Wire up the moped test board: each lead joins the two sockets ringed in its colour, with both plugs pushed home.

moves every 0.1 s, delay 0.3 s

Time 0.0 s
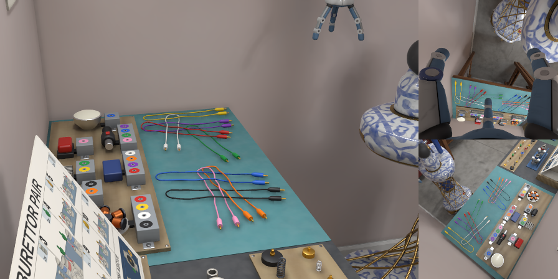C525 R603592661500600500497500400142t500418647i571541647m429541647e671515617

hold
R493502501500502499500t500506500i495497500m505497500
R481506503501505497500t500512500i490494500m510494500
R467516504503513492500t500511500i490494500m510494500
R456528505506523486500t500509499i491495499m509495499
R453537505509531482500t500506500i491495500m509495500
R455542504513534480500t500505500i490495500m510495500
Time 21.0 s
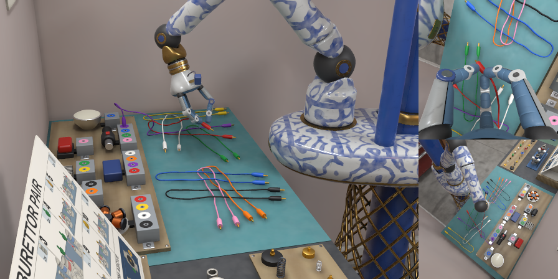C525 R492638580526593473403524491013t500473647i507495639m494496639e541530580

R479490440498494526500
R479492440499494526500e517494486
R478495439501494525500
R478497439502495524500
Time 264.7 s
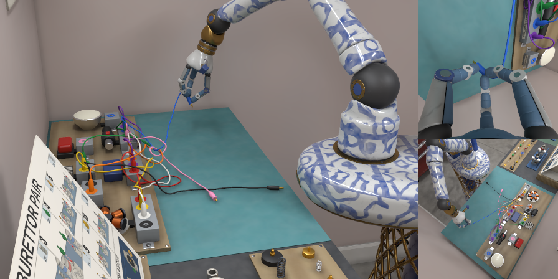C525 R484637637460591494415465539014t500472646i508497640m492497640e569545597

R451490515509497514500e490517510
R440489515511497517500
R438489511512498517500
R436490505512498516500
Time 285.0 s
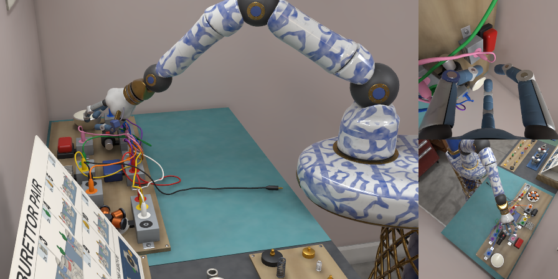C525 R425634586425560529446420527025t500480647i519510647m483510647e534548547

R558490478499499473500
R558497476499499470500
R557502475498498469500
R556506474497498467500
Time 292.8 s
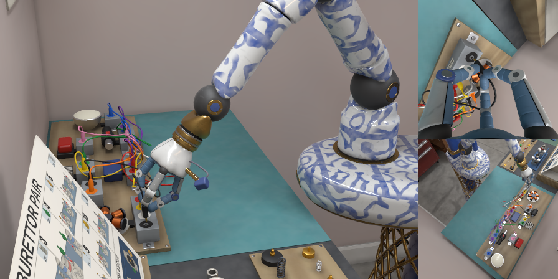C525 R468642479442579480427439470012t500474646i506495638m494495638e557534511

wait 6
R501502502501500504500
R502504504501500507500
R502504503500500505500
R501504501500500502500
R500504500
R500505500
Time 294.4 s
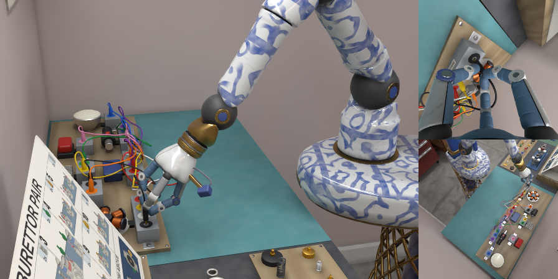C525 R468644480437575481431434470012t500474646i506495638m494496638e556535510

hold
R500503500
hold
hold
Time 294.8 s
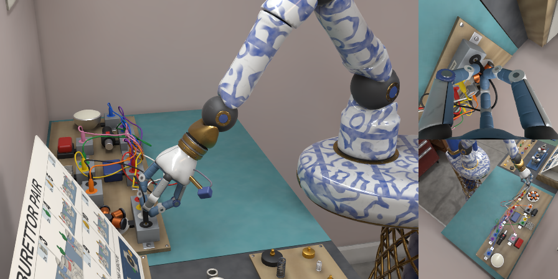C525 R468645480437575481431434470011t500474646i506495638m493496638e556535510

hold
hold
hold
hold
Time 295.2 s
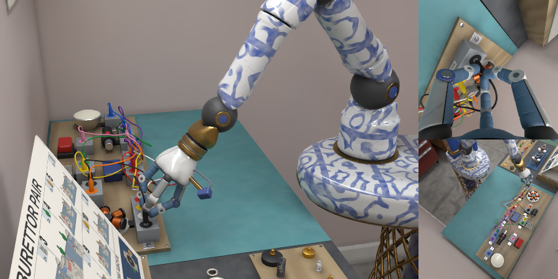C525 R468645480437575481431434470011t500474646i506495638m493496638e556535510

R501504500
R501506500
R501509501
R501511501e492505504
R502512500t500499501e492505504
R502513501e493506501
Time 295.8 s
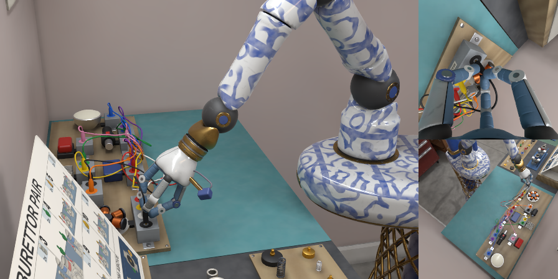C525 R468646480436575481431434470011t500474646i506496638m493497639e555535510

R502514500e493506499
R501513501e493506500
R500513501e493506499
Re494506499
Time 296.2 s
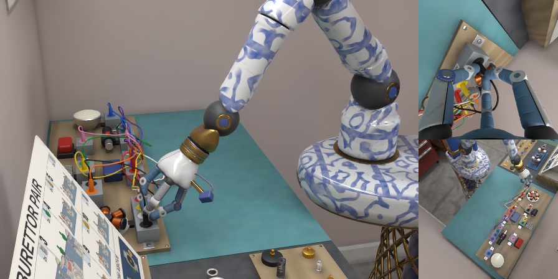C525 R469648480436574481432433470011t500473647i506499638m493500639e554536511

hold
hold
R499508500t500505499i501503503m499503503
R498504500i508508507m493507506
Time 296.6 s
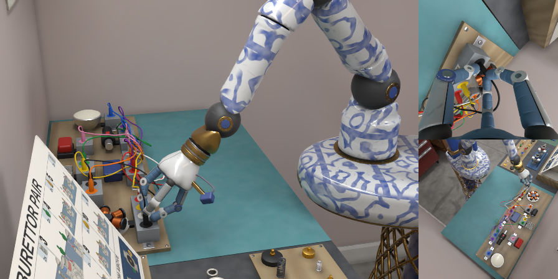C525 R469648480436574480432433470011t500473647i506501638m493501639e553536511

R497501500t500507497i504505505m496504504
R498497500t500505498i502503503m498502503
R504496501t500505498i498499500m502499500
R509497502t500502500i498499500m502499500
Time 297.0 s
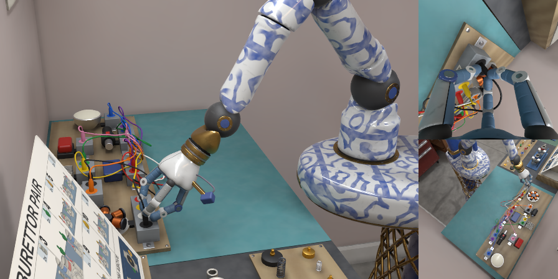C525 R469648480437575481431434470015t500478646i511506643m489506643e554536511

R512499503t500499502i507504503m493504503
R513498504
R508498503
hold
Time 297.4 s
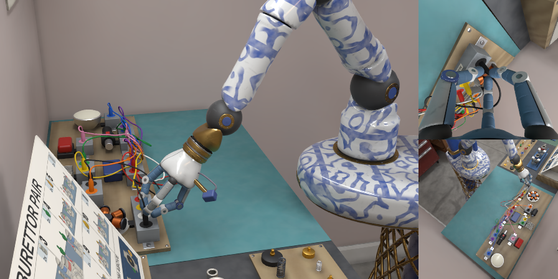C525 R472647481437575481431434470012t500482645i510506644m489506644e556534512

hold
hold
R504488502t500497500i503502500m497502500
R509475505t500492500i508505500m493504500
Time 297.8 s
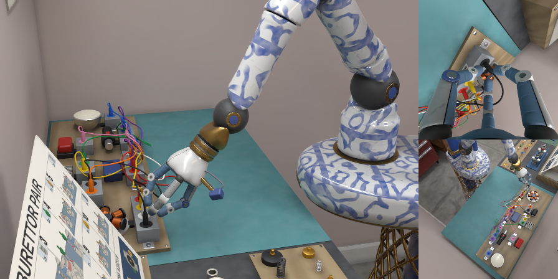C525 R474647482437575481431434470023t500480647i516509646m483510646e557533513

R516462512t500487500i512507500m488507500
R520455519499501500500t500484500i515508500m485509500
R524453528499503499500t500483500i515509500m485509500
R525458534499503498500
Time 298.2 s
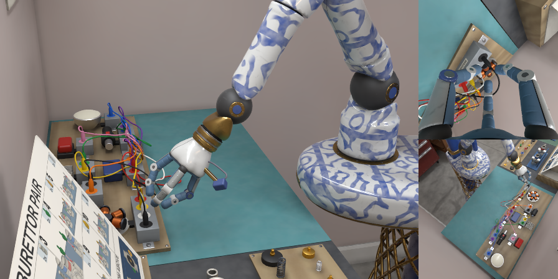C525 R478638484437575481431434470038t500473647i523513646m477513646e565527516

R520472529499503499500
R512485521
R508491516500502499500
R508492516
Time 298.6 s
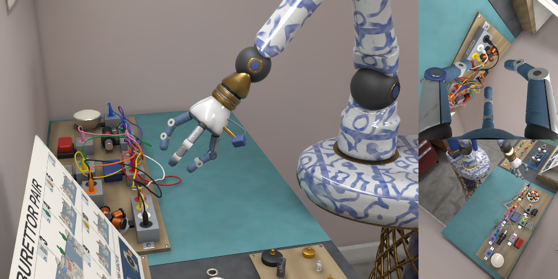C525 R487620496437575481429434474071t500456647i537522646m463522646e584518526

R508492516
R508492515500502500500
R507493513
R505494510500501500500
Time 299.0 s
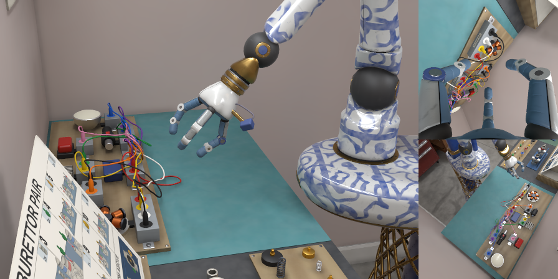C525 R491616503437576482428435475072t500456647i538522646m462522646e590516531

R504497509
R504499508500501499500
R504498508
R504497509500501500500
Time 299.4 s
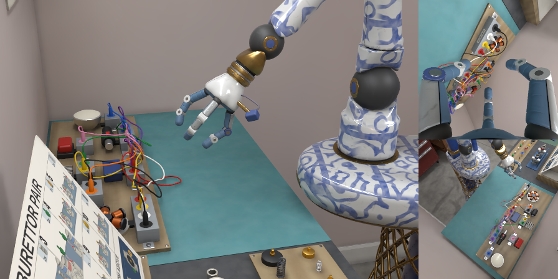C525 R494614508437576482428435477072t500456647i538522646m462522646e594515535

R505496509
R505496509500501500500
R505497509
R504498509500501500500
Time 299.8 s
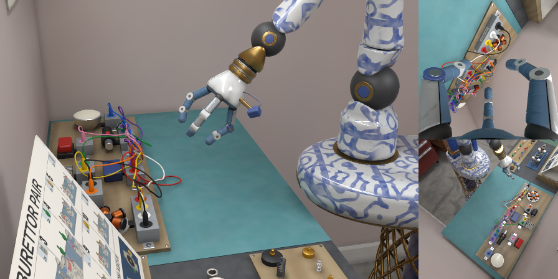C525 R495613511438576483427435477072t500456647i538522646m462522646e597515536

R504497508500501500500
R504497508
R505498509500501500500
R505498509
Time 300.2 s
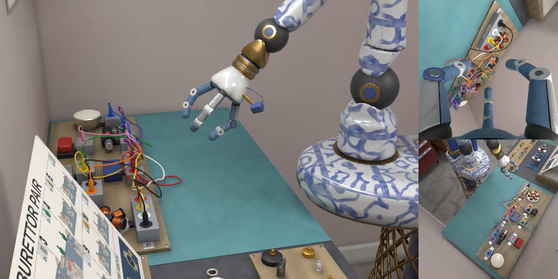C525 R497612515437576483427435478072t500456647i538522646m462522646e600515536

R508497516500501499500
R515494532499502499500
R519493540
R515494531499501500500
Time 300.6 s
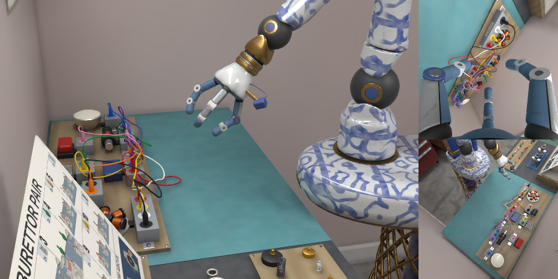C525 R499611519438576484427436479072t500456647i538522646m462522646e604515535

R508498519
hold
hold
R501500500
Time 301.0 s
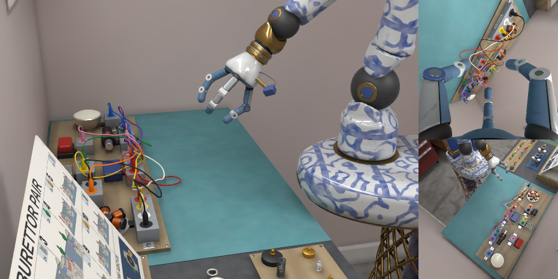C525 R505609532437576483426435481072t500456647i538522646m462522646e611516528

hold
R500500500
hold
hold
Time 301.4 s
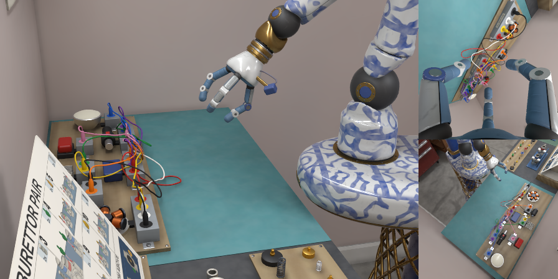C525 R506609533438576484426435481072t500456647i538522646m462522646e611516527

hold
hold
hold
hold
hold
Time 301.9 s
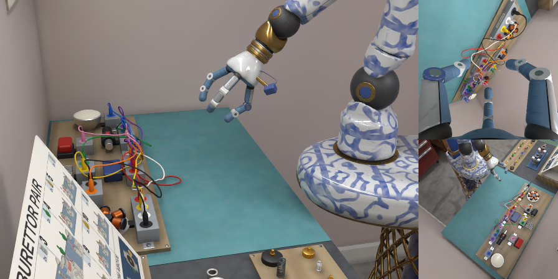C525 R506609533438576484426435481072t500456647i538522646m462522646e611516527

hold
hold
hold
hold
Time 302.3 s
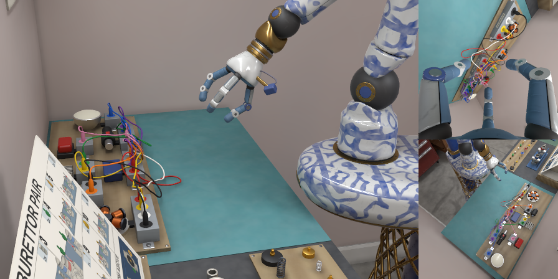C525 R506609533438576484426435481072t500456647i538522646m462522646e611516527

done
